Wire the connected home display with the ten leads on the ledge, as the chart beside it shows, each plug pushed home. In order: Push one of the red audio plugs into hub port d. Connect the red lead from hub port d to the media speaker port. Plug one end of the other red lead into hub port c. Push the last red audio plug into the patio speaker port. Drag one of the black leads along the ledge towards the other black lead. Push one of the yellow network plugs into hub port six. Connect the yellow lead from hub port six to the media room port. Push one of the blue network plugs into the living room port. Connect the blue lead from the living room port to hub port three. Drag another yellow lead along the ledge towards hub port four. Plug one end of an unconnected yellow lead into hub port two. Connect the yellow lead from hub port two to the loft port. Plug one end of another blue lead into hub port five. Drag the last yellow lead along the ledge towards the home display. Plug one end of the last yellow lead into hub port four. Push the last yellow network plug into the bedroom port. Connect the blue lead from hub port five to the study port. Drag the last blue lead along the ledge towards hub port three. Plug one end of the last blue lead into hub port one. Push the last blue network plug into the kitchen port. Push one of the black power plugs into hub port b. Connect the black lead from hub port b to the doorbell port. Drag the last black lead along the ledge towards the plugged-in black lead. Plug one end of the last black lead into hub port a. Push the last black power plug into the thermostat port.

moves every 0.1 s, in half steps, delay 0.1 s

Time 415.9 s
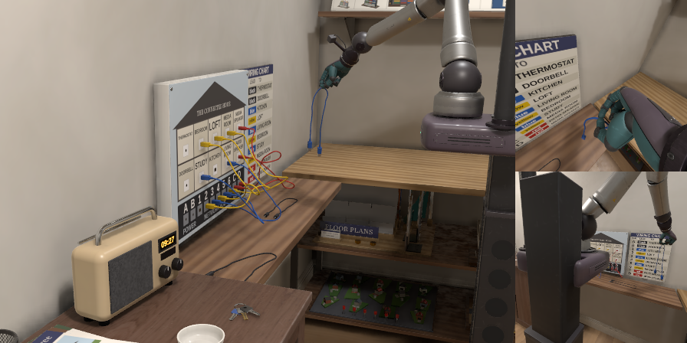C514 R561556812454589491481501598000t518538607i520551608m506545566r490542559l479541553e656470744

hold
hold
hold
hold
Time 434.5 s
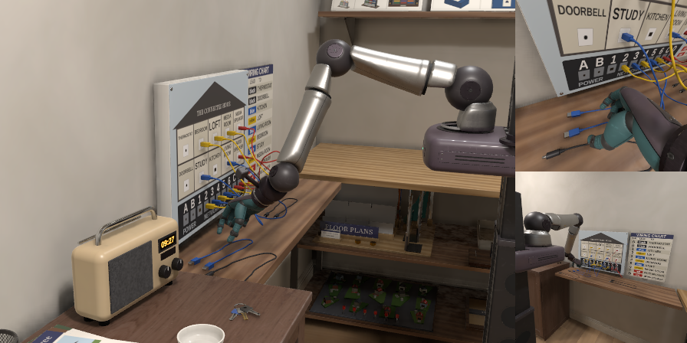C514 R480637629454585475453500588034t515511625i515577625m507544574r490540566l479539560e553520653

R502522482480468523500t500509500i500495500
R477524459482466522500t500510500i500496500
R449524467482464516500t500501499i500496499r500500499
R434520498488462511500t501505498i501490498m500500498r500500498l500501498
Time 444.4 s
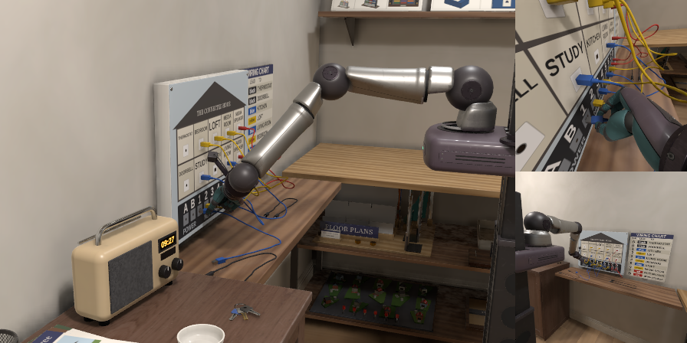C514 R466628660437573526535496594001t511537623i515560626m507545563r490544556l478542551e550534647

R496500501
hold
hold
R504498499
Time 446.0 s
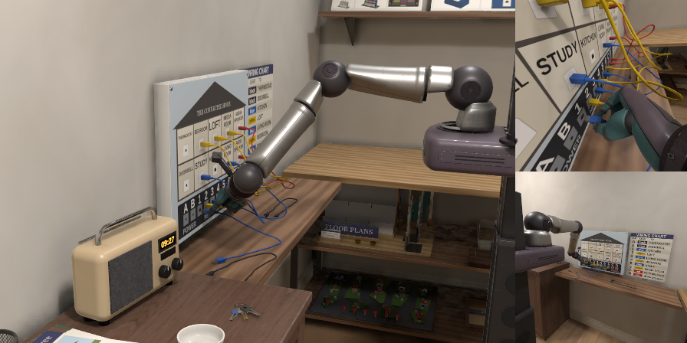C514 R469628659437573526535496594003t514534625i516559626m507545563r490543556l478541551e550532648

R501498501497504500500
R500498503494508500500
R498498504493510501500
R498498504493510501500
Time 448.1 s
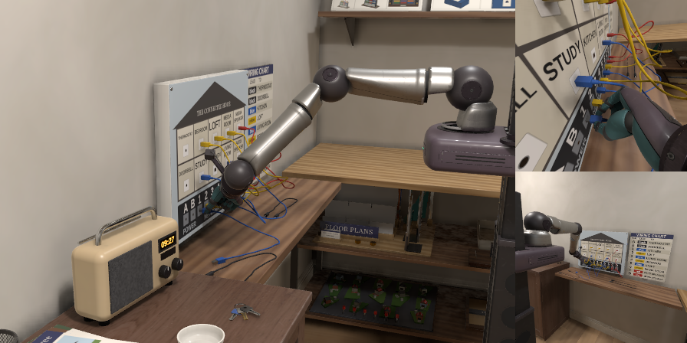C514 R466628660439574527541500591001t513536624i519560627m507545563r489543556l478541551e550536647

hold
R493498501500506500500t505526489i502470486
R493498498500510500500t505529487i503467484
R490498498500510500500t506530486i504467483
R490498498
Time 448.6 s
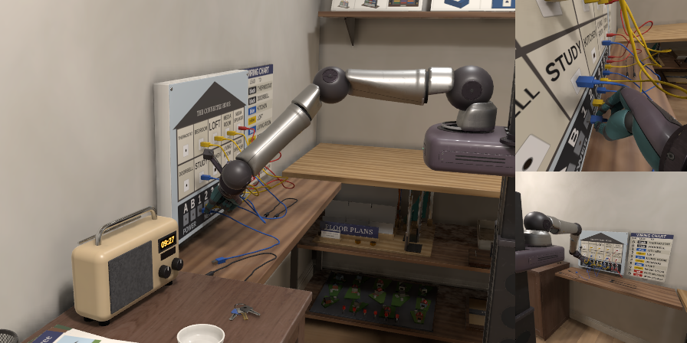C514 R465628660440575530544500590001t512537624i516560626m507545563r489543556l478541551e549538645

R489498499
R486498499
R484498501
R482498500
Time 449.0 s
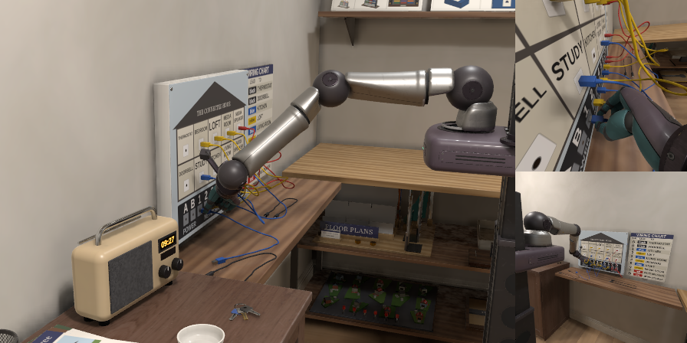C514 R465628660441575531546500589000t511538623i515561626m507545563r489543556l478541551e549539644

R482498500
R479498500500498503500
hold
hold
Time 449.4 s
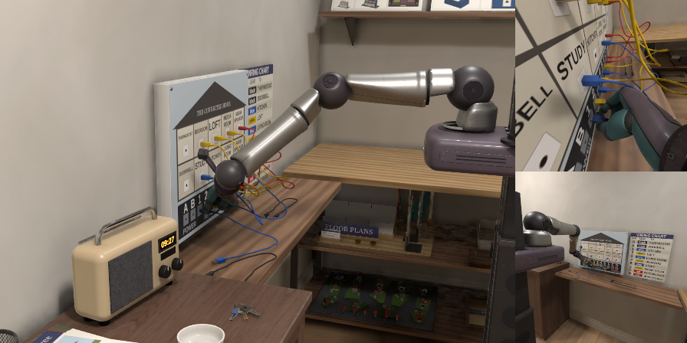C514 R463628660441575531546500589000t510540622i515562627m507545563r489543556l478541551e549540643

hold
hold
R499498499
R504496499t506521492i505472489
R506496500t502507498i502490498
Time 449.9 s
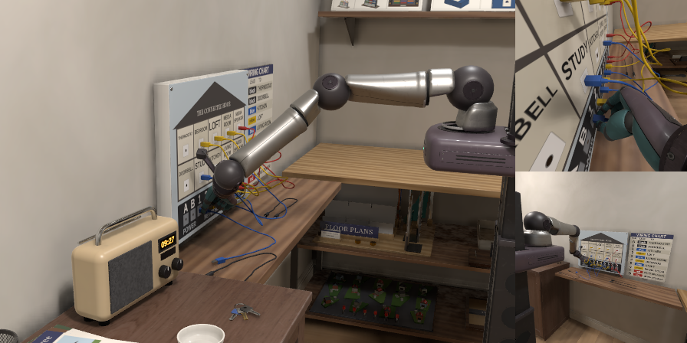C514 R463628660441574531546500589000t510539623i515562627m507545563r489543556l478541551e549540643

Rt500499500i500501500
Rt500497500i499503500
R503498500t500495500i499504499
Rt502490500i499505498m500498503r500498504l500499503
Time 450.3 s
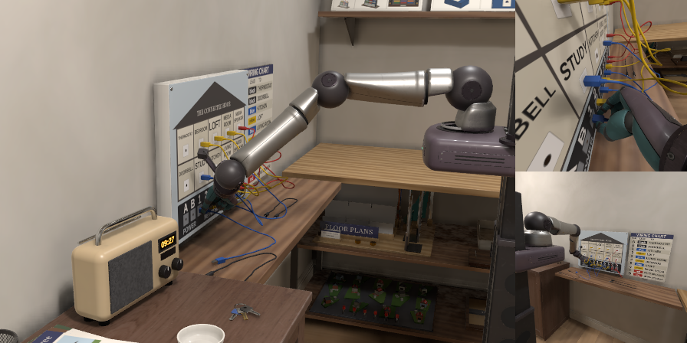C514 R463628660440574531546500589004t510537623i515565627m507545563r489543556l478541551e549539644

Rt504492501i500503498m500499504r500499503
Ri500501499m500500506r500498507l501498506
Ri500499500m500500504r500499504l501499503
Ri500498500m500498505r500500504
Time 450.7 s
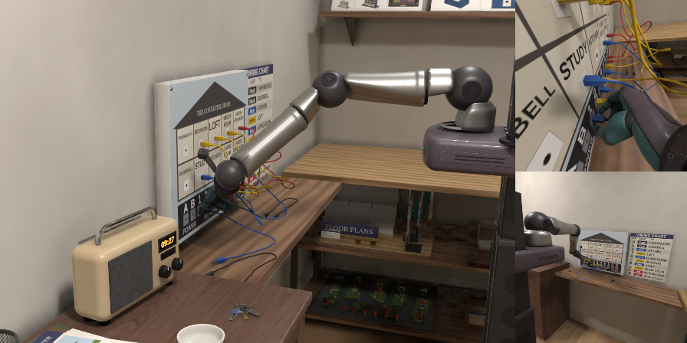C514 R463628660440574530545500589013t514528624i515568625m507544569r490541562l478539556e549539644

Rt501499500m499498504r500500502l500500502
Rm499500504r500500502
Rm500500502r500500502
Rm500501502l501500502
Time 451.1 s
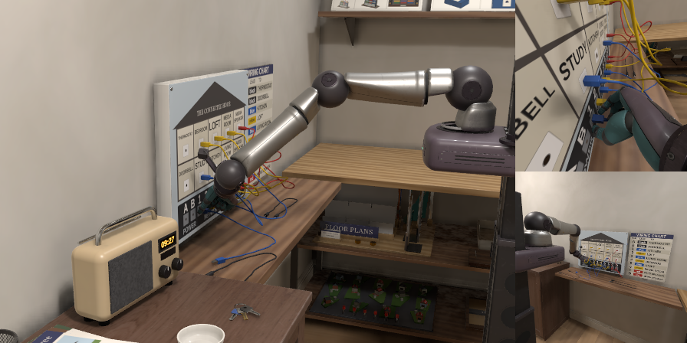C514 R463628660440574530546500589013t515527624i515567625m506543574r490541565l479539559e549539644

Rr500499501
R507494499
R512486495r500499501
R522476486500498500500
R530470473499492501500
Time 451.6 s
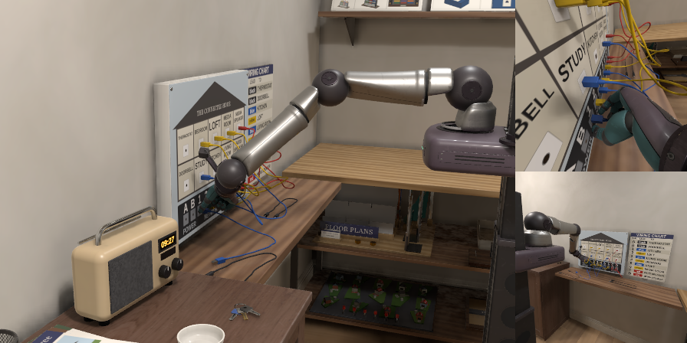C514 R464626659440574530545500589013t515527624i515567625m506543574r490540566l479539559e549536645

R534476459499484501500t500499500i500500501
R527488446497474503500
R524508436497466503500
R524522436497460503500i500500499
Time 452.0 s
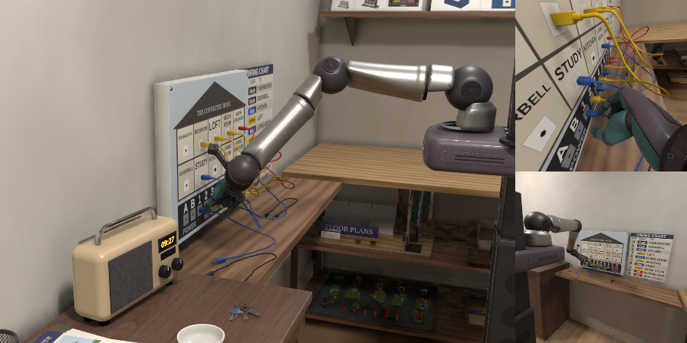C514 R469624649435574520531502595014t515526624i515568626m506543574r490540566l479539559e550529646

R529532445499456501500
R538534458500452503500
R544532471501452504500
R548528482501452504500
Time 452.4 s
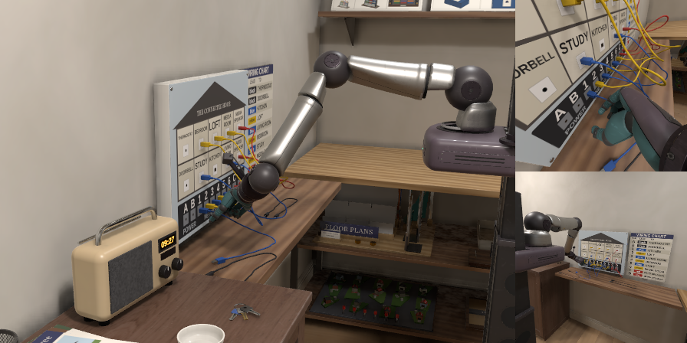C514 R473629641431573504508502600014t515526624i515567625m506543574r490540566l479539559e551525648

R543522488501452501500
R539518492501452501500
R534514496500452500500e513488542
R533512498499452501500
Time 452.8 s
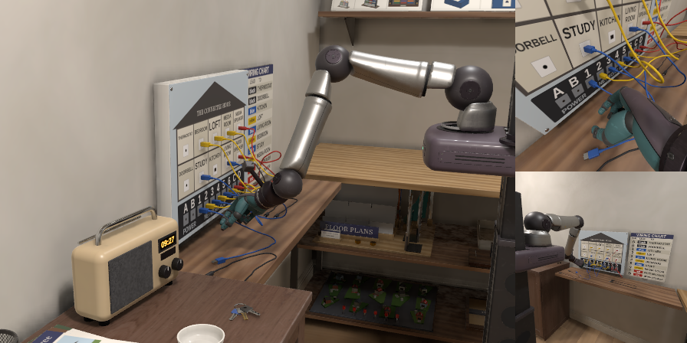C514 R480633638432572486480501598014t515526624i515567625m506543574r490540566l479539559e552522652

R531510499500452500500
R530510500500452500500
R525510501500454500500
R523512501500456500500
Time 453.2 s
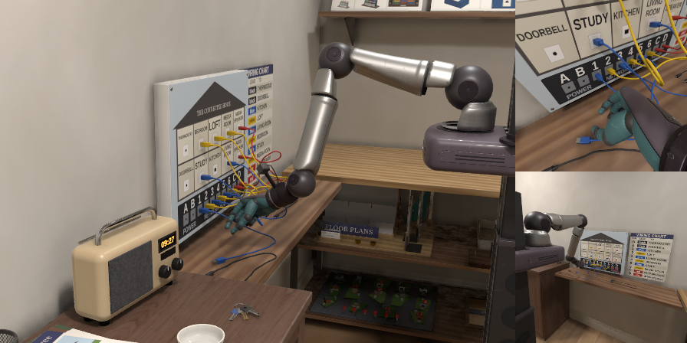C514 R484635637439572468454501589014t515526624i515567625m506543574r490540566l479539559e555521660

R517516501500462500500
R509522495501468501500
R500524492501476501500
R495526488
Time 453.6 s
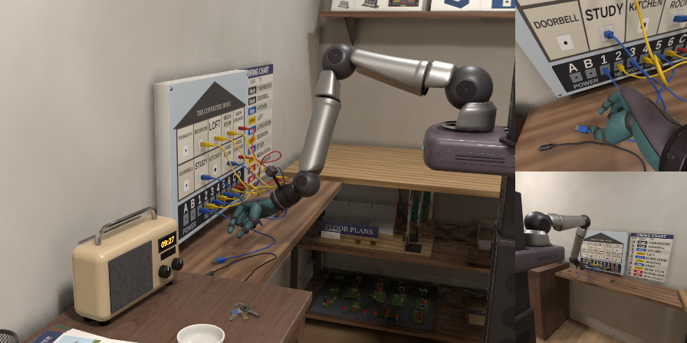C514 R486638636446572456437500578014t515526624i515567625m506543574r490540566l479539559e557523666

R494522490500492500500
hold
hold
hold
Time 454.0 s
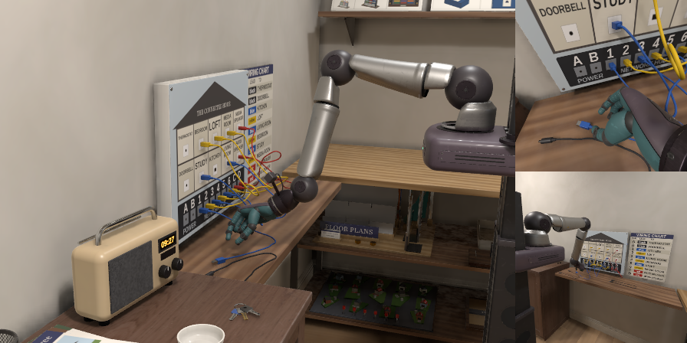C514 R485641635448572455435500576014t515526624i515567625m506543574r490540566l479539559e557526665

hold
R491504490
R480512478
R468528467
R467540465499502501500
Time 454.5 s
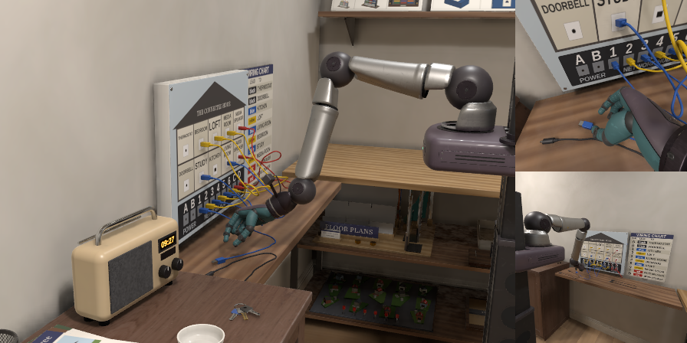C514 R482643632448572455435500576014t515526624i515567625m506543574r490540566l479539559e555529663

R473544473
R484540482
R493530493
R500522497
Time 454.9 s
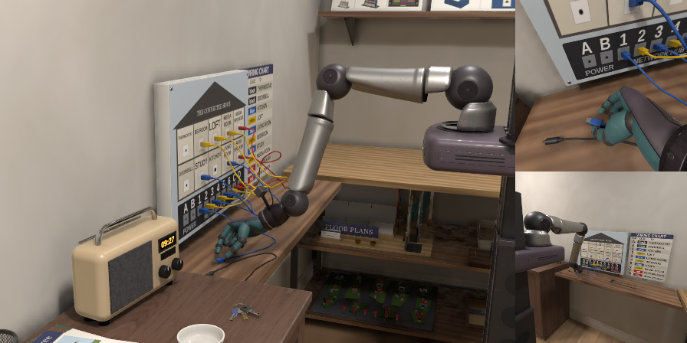C514 R478651628447572455435500576014t515526624i515567625m506543574r490540566l479539559e553537659

R501514499
R501510501
hold
hold
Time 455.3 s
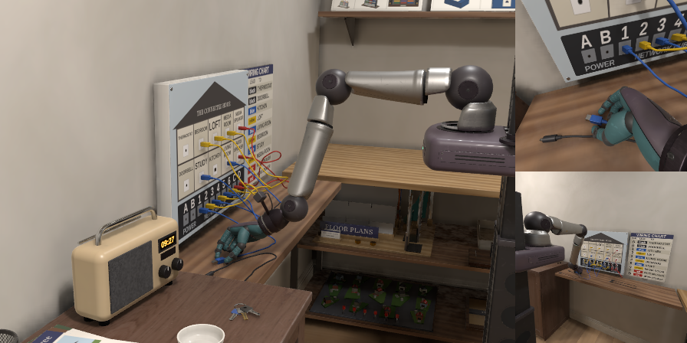C514 R478653628447572455435500576014t515526624i515567625m506543574r490540566l479539559e553539658

hold
Rt500504500i500496500
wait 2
Rt500504500i500496500
Ri500496500
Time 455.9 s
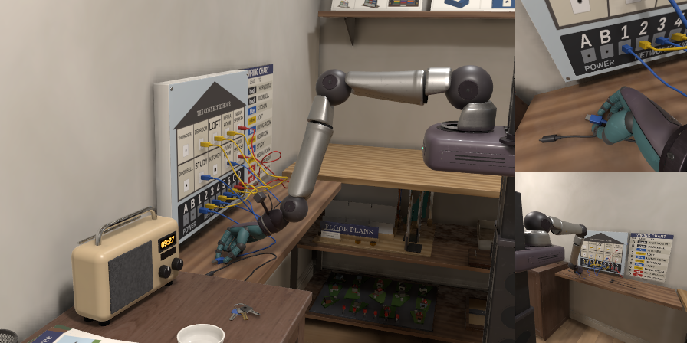C514 R478653628447572455435500576009t515530624i515564625m506543574r490540566l479539559e553539658

Rt499503500i500496500
Rt499503500i500496500
Rt499504500i500496500
Rt499501499i500498499
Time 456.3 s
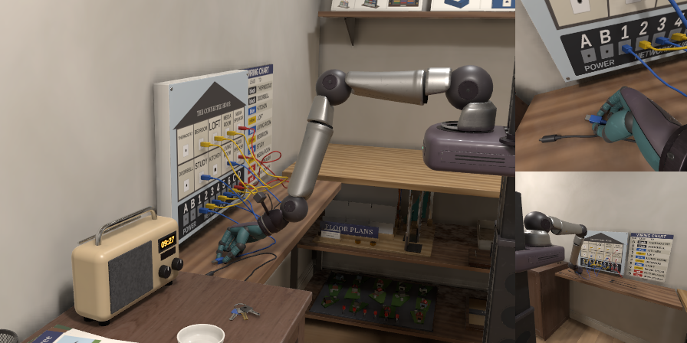C514 R478653628447572455435500576005t515532624i515560626m506543574r490540566l479539559e553539658

Rt500505498i501495498m500500499r500500498l500500499
Rt500508497i501492497m500500497r500500497l500500497
Rt500505499i500496499
Rm500500497r500500497l501500497
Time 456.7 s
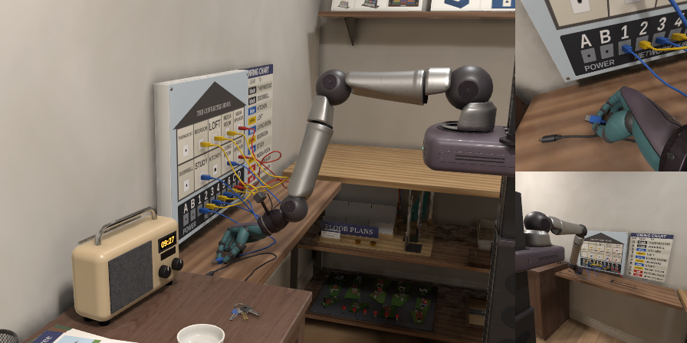C514 R478653628447572455435500576004t515533624i516559625m506544572r490540563l479539557e553539658

Ri501496499m500500497r500500497
Rm500500497l501501498
hold
Rm500500497r500501498l500501498
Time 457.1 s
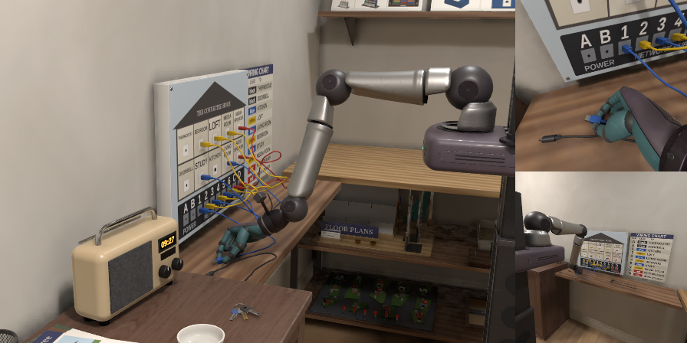C514 R478653628447572455435500576004t515533624i516559625m506544569r490540561l479540555e553539658

hold
Rt501507498i501493498r500501499
R503492500t501511497i501489496m500501499r500501499
R503482500t502514496i502487495m500501498r500501498l500501499
R506468500501502501500m500501497l500501498
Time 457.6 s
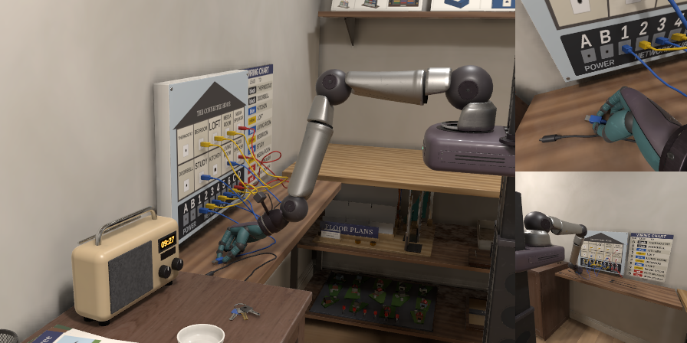C514 R478651628447572455435500576003t516534624i516558625m506545565r490541558l478541553e553538658

R510456499501506501500r500501498
R517442495500510500500m500500498r500501498
R524428494500516500500
R534412493500522500500
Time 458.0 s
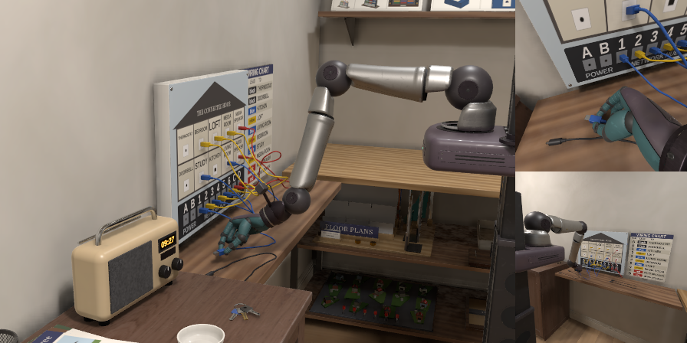C514 R480643628444572458439500579003t516534624i516559625m507545563r490542556l478542551e553530658

R544400495500530500500t502516494i502484494
R554388497500536500500t502519493i503481493
R562380501500540500500t503522491i504479491
R568376507500542500500t503524490i505476489
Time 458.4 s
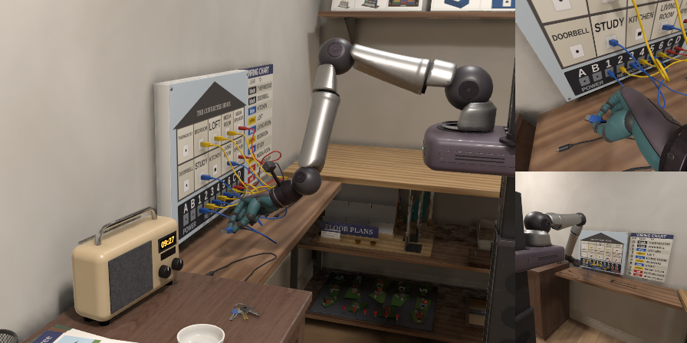C514 R489623627436571471458500591001t515535623i522558626m507545563r490542556l478542551e555513655

R571376514500542500500t503527488i502472486
R571380525500544500500t506527488i500471485
R569386535500546500500i506472486
R562398552500548500500
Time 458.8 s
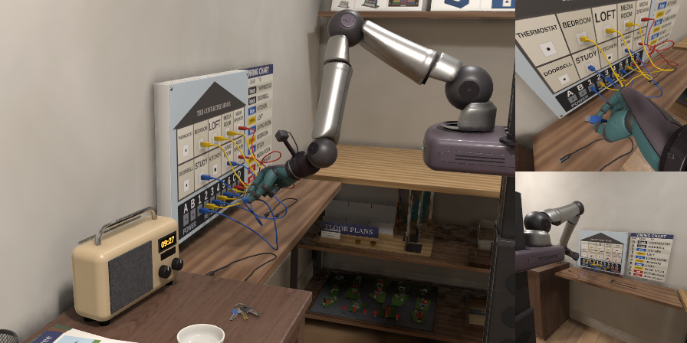C514 R499605631432571485479500598002t515535624i516558625m507545563r490542556l478542551e561496652

R554412567499550499500
R543432585499550499500
R530450597500550500500
R515472601500544500500
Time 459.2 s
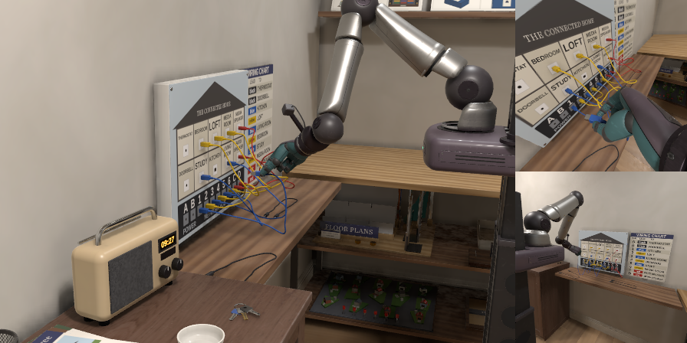C514 R507593644430572505507500600002t517535624i516558625m507545563r490542556l478542551e569485654

R504490595500538500500e514502531
R498500582500530500500t502521492i504479491r499501499l500501499
R496506568500524500500t501513496i502487495m500501499
R498504542t501512496
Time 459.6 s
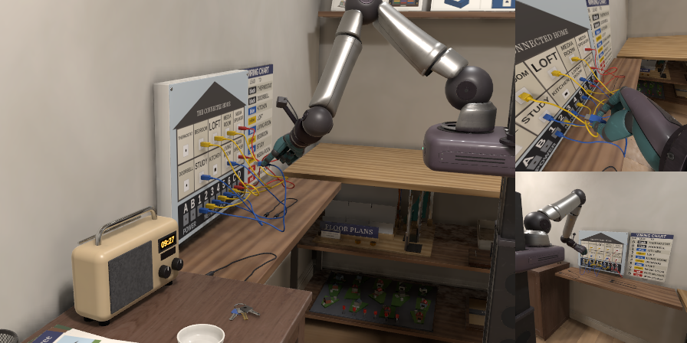C514 R507592659433572518526501596002t517534624i516559625m507545563r490543556l478542551e571485659

R500502521500508500500
hold
hold
hold
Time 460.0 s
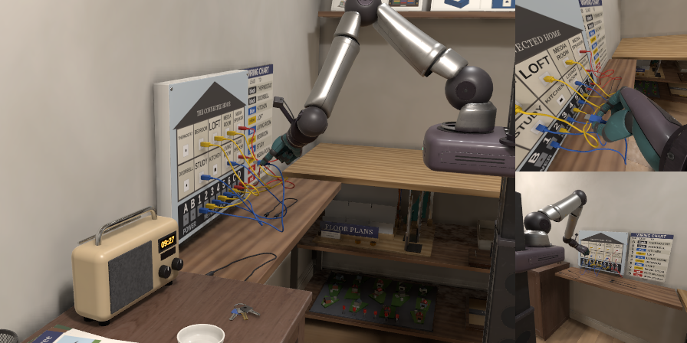C514 R507593662433572520530501595003t517534624i516559625m507546562r489543555l478543550e571486659

hold
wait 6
R494500508
R484504515500502500500
R470506524
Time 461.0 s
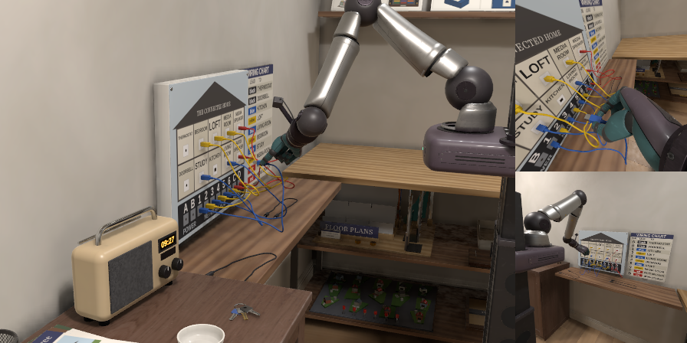C514 R505593663433572520530500595003t517534624i516559625m507546562r489543555l478543550e570486660

R461510529501504499500
R454510533
R450514534500504500500
R447514534501504501500
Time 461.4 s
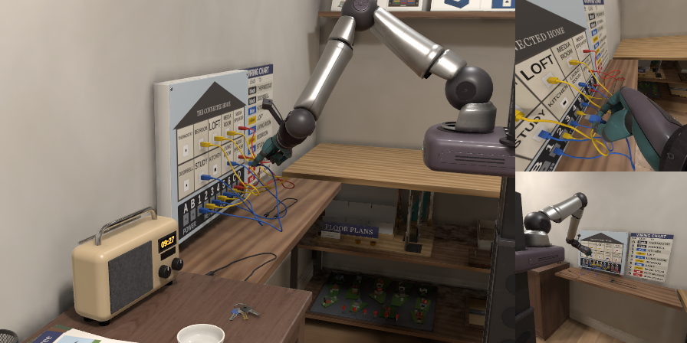C514 R498595668434572522532500595003t517534624i516559625m507546562r489543555l478543550e568490661

R446516535501504501500t500513496m500499501l500499500
R439524543500504500500
R437532553
R446532556
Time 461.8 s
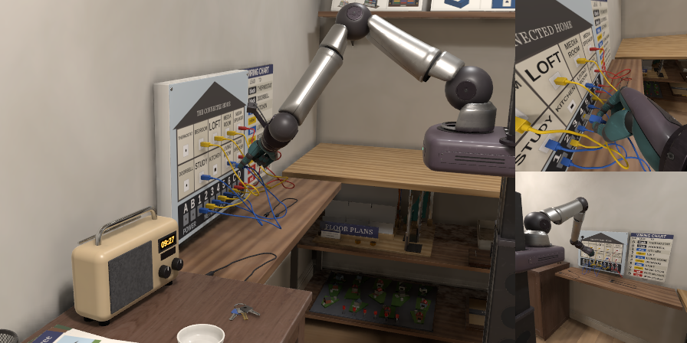C514 R488599675435572524534500594003t516534624i516558625m507545563r489543555l477542550e564497662

R462526553501500501500t501516494i503484494
R473518542503500503500t501520493i503481492
R481512536t501518494i503483493
R484508527504502502500t500513496i502487496
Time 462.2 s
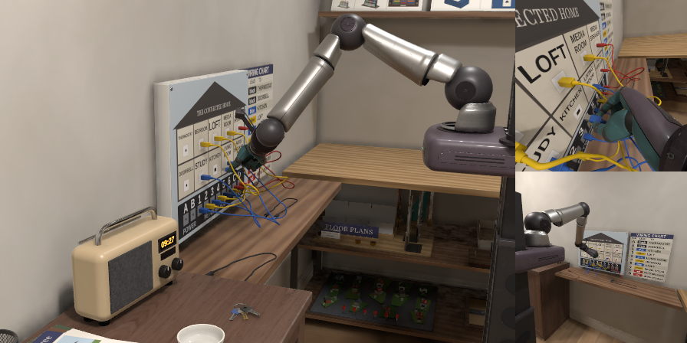C514 R482603683434571525534499594002t516534624i516558625m507545563r489543555l477542550e563503664

R487506522
hold
R498500507t501514496i502486495
hold
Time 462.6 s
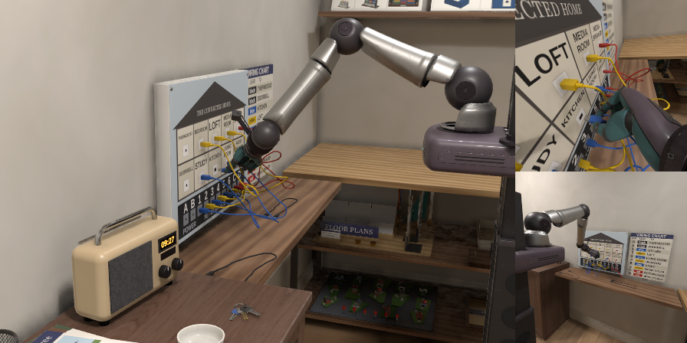C514 R480604686435571526535498594003t515534624i516559625m507545563r489543555l477542550e562505664

hold
hold
R496498504499502499500
R490498506t501512497i502487496
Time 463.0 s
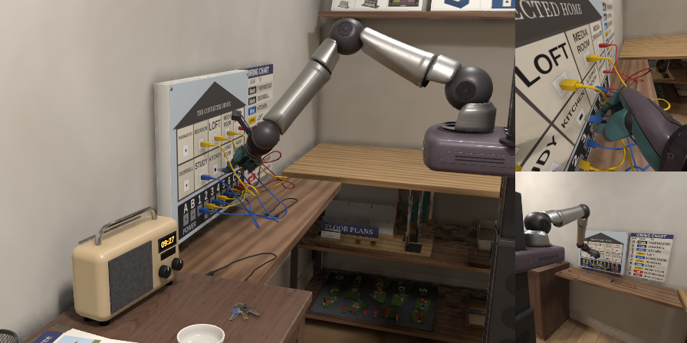C514 R480604686435571526535498594003t515534624i516559625m507545563r489543555l477542550e562505664

R487498506t501511497i502488496
R488498505499500499500t501510497
R490498504i502489497
R493498504
